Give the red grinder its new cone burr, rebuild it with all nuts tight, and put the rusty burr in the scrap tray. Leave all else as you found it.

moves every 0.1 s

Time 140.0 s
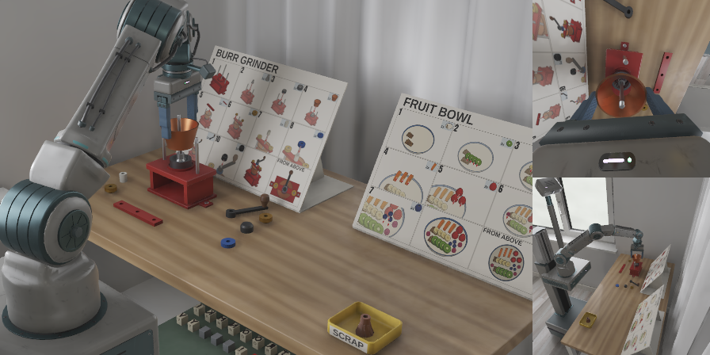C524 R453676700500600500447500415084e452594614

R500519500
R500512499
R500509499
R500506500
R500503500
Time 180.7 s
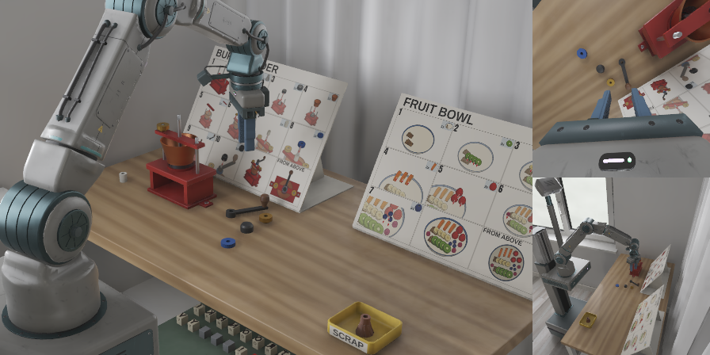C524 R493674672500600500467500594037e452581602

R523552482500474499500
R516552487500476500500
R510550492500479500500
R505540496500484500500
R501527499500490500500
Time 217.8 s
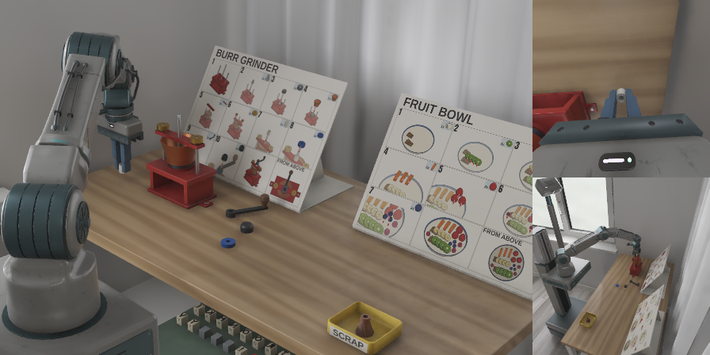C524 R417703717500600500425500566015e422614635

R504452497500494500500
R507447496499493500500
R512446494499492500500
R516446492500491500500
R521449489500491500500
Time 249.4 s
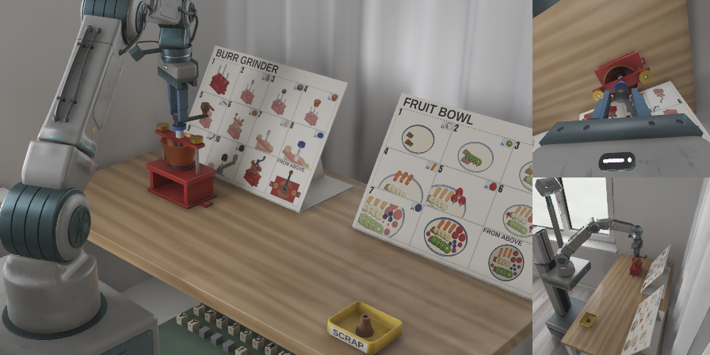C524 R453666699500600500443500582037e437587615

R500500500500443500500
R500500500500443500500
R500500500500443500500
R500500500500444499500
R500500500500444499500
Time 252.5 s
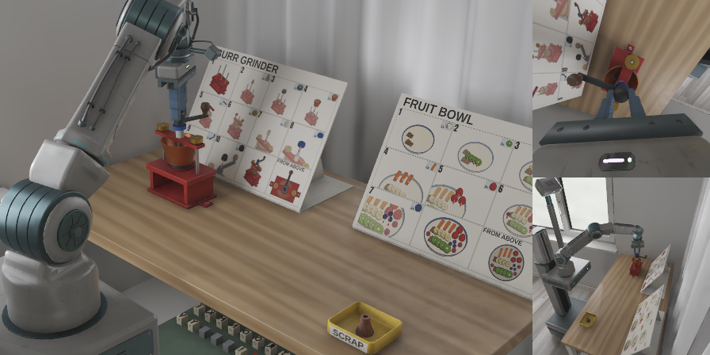C524 R453666699500600500462500407025e451591613

R500500500501559500500
R500499500500559500500
R500499500500559500500
R500499500500559500500
R500499500500559500500
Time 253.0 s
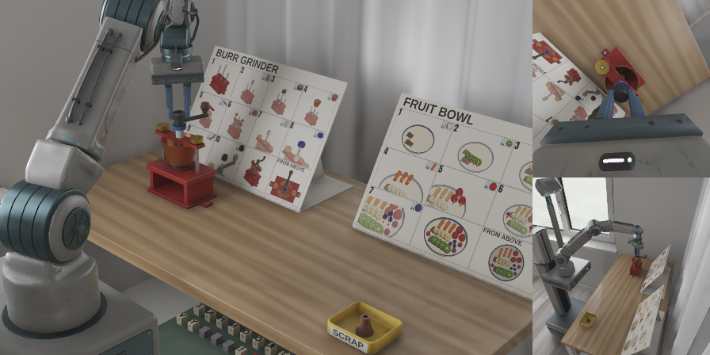C524 R453666699500600500400500493025e444589614

R499499500500558500500
R499499500500558500500
R499499500500559500500
R500499500500559500500
R500499500500559500500
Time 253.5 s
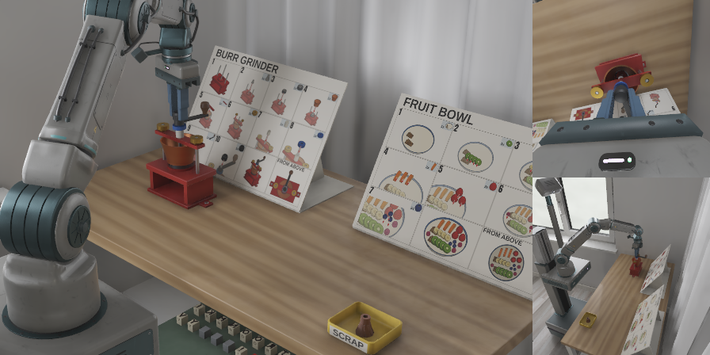C524 R453666699500600500449500586025e437587615

R500499500500559500500
R500499500500559500500
R500499500500559500500
R499499500500559500500
R499499500500555500500
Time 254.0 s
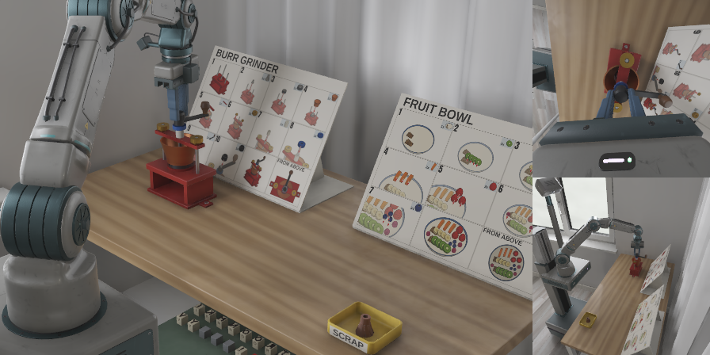C524 R453666699500600500555500584025e430587617

R499499500500534500500
R499499500500512500500
hold
hold
R500499500500499500512
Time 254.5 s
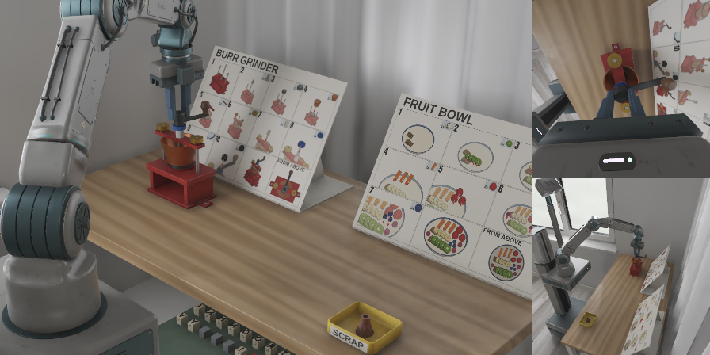C524 R453666699500600500578500563025e428587617

hold
R500500499
hold
R500500499500496500500
R500500500500476500500
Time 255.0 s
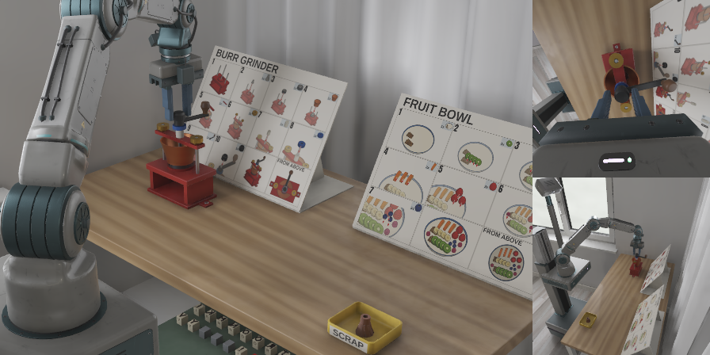C524 R453666699500600500573500569037e428587617

R500500500500455500500
R501500500500445500500
R501500500500444500500
R500500500500443500500e516500496
R500500500500443500500
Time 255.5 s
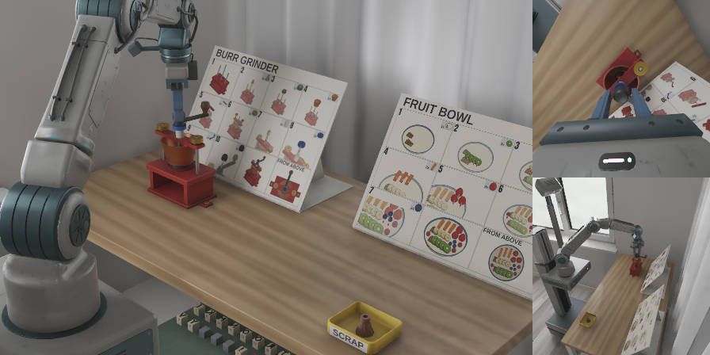C524 R453666699500600500479500598037e435587616

R500500499500443500500
R500500500500444500500
R500500500500444500500
R500500500500443500500
R500500500500443500500
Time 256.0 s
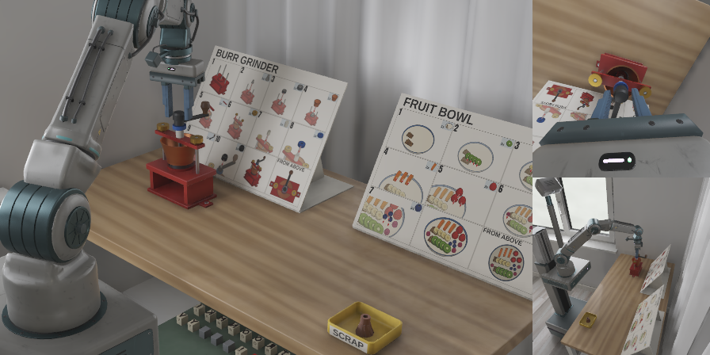C524 R453666699500600500404500528037e441588614

R500500500500443500500
R500500500500443499500
R500500499500444499500
R500500499500444500500
R500500500500443500500
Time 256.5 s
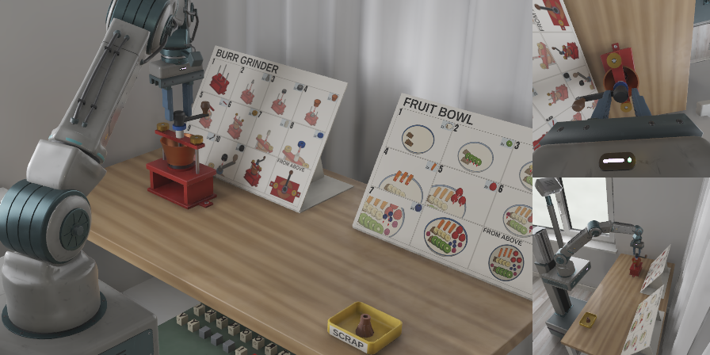C524 R453666699500600500429500430037e448589613

R500500500500443500500
R500500500500443500500
R500500500500443500500
R500500500500444500500e514509499
R500500500500444500500
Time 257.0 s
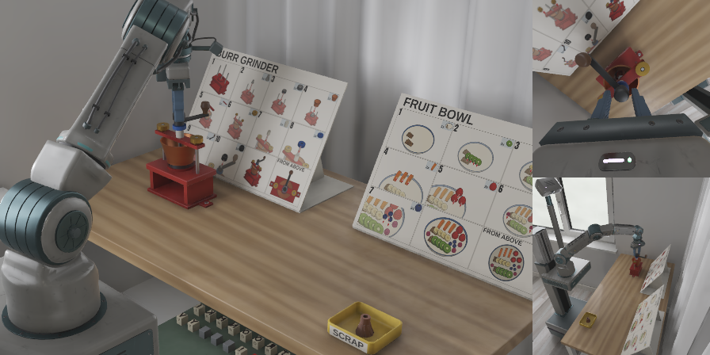C524 R453666699500600500528500404037e455593612

R501500500500447500500
R500499500500467500500
R500500500500488500500
hold
hold
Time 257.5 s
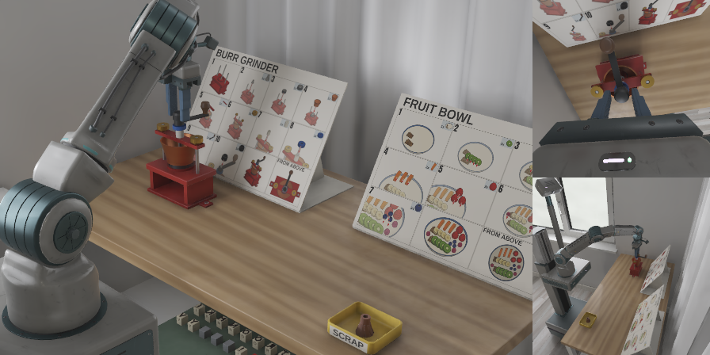C524 R453666700500600500564500423037e458595612

R500500499500501500480
hold
hold
hold
R500499500500504500500
R500500500500525500490
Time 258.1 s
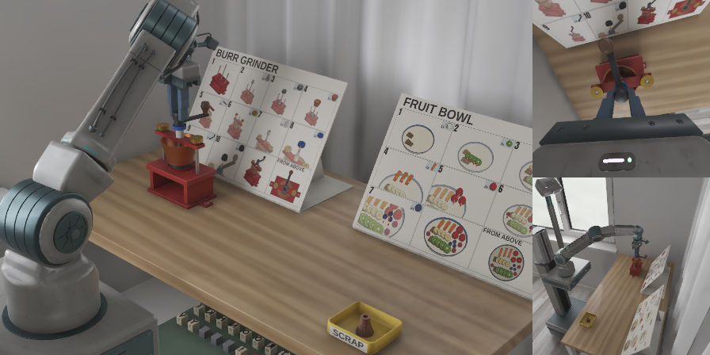C524 R453666699500600500562500421025e457595612

R500500500500547500500
R500500500500557500500
R500500500500558500500
R500499500500558500500
R500499500500559500500
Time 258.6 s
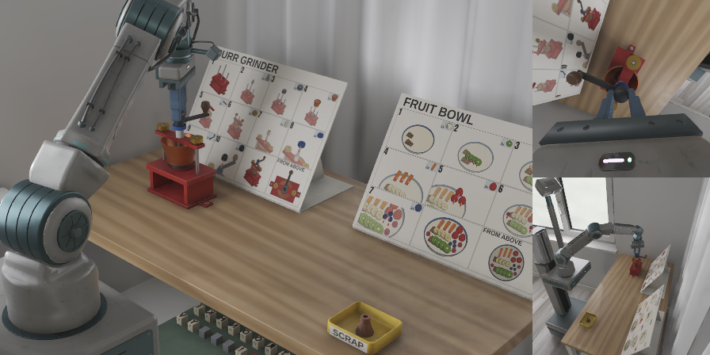C524 R453666699500600500467500406024e451591613

R500499500500559500500
R500499500500559500500
R500499500500559500500
R500499500500559500500
R500499500500559500500e490497502
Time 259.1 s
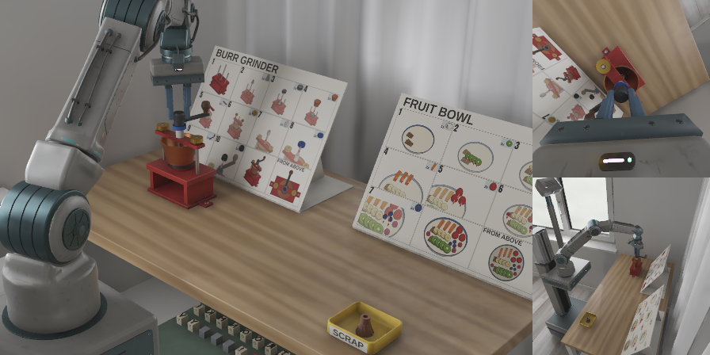C524 R453666699500600500401500488024e444588614

R500499500500559500500
R500499500500559500500
R500499500500559500500
R500499500500559500500
R500499500500559500500
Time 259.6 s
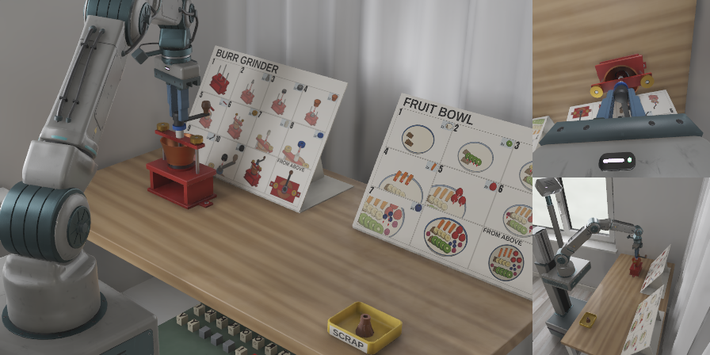C524 R453666699500600500445500584024e437587615

R500499500500559500500
R500499500501559500500
R500499500501559500500
R500499500501558500500
R500499499501558500500
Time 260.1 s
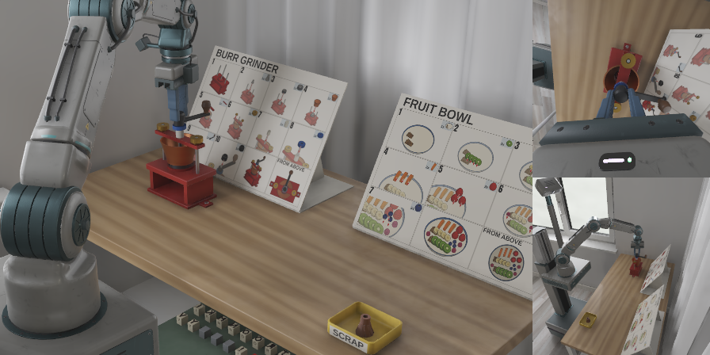C524 R453666699500600500550500586024e430587617

R500499499501555500500
R500499499501535500500
hold
R500499499500502500500
hold
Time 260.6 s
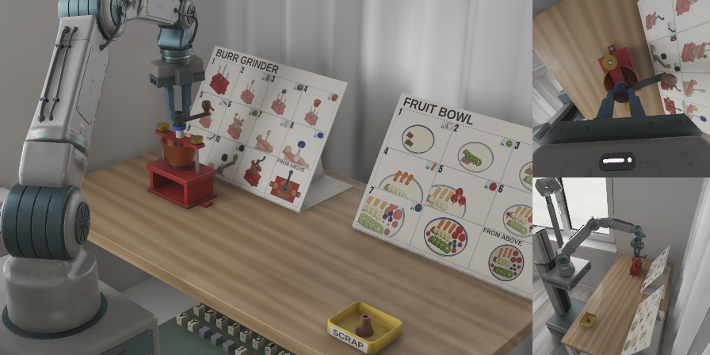C524 R453666699500600500587500549024e427588617

hold
R499499499500499500512
hold
hold
hold
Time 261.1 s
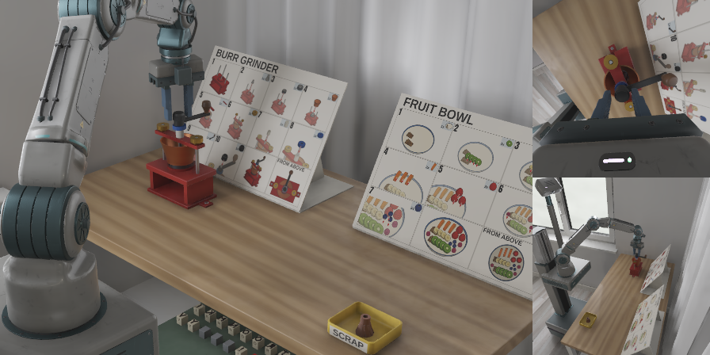C524 R453666699500600500587500549036e427587617

R501500500500496500500
R501500500500477500500
R500500500500455500500
R500500500500445499500
R500500500500444499500
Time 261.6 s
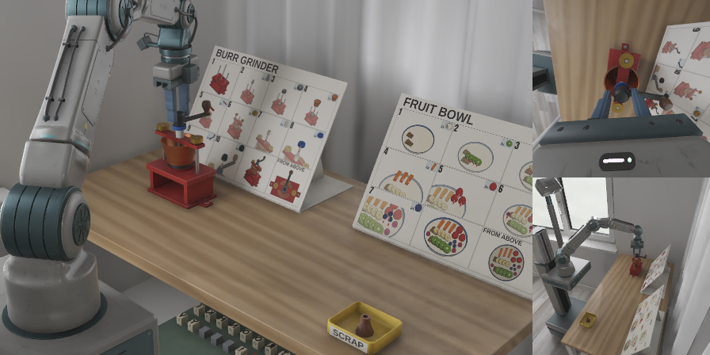C524 R453666699500600500538500592036e430587616

R501500500500443500500
R501500500500443500500
R500500499500443500500
R500500499499443500500
R501500500499444500500
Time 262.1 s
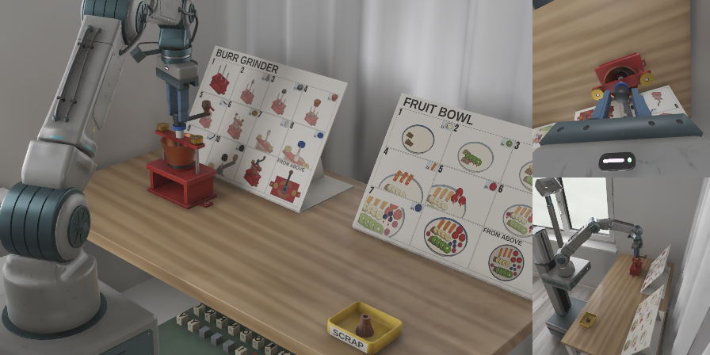C524 R453666699500600500437500578036e437587615

R500500501500444500500e515502497
R500500500500443500500
R500499499500443500500
R500500500500443500500
R500500500500443500500
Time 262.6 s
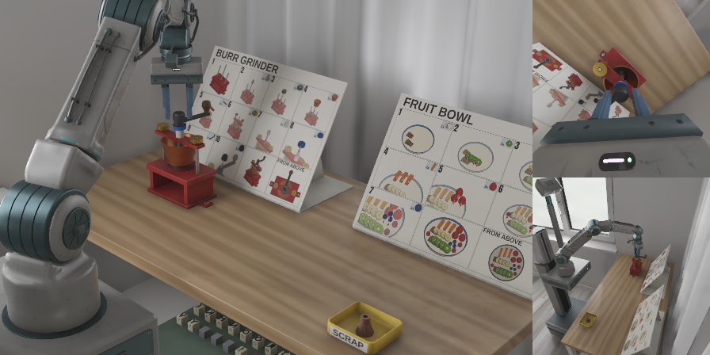C524 R453666699500600500402500482036e444589614

R500500500500444500500
R500500500500444500500
R500500500500443500500
R501500500500443500500
R500500500500443500500
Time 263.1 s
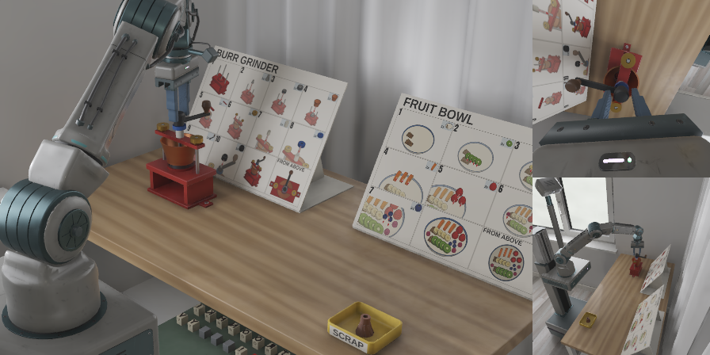C524 R453666699500600499469499405036e451591613

R500500500501443500500
R500500500501444500500
R500500499500448500500e513508498
R500500500500467500500
R501500500500488500500
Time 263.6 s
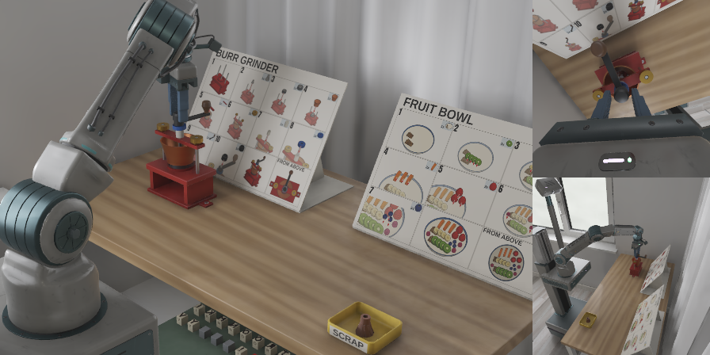C524 R453666700500600500549500413036e457594612

hold
hold
R500500500500500500463
hold
hold
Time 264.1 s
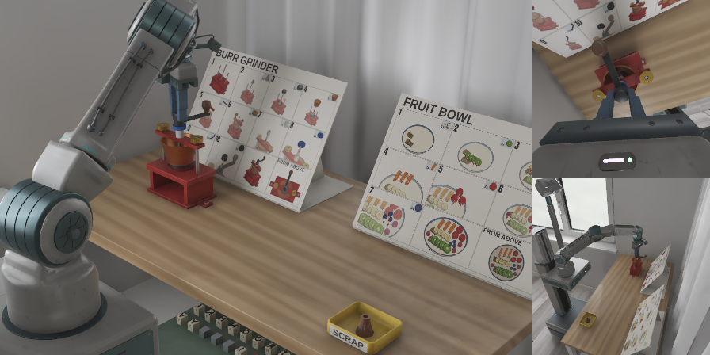C524 R453666699500600500549500413025e457594612

hold
R500500500500505500500
R500500500500525500500
R500500500500546500500
R500500500500556500500
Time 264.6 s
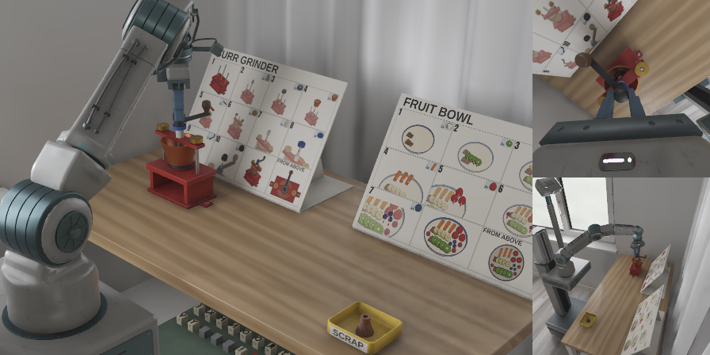C524 R453666699500600500505500400024e455593613

R500500500500558500500
R500500500500558500500
R500500500500558500500
R500500500500558500500
R500500500500558500500
